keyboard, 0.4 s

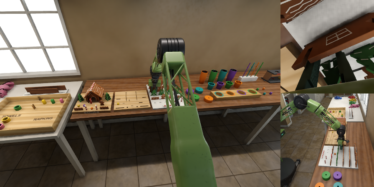R 133 748 1017, 0 100 0, 99 0 -11, 32. Base. Camera 757, 0 60 80, 100 0 0

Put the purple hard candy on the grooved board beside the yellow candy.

> f3 x20
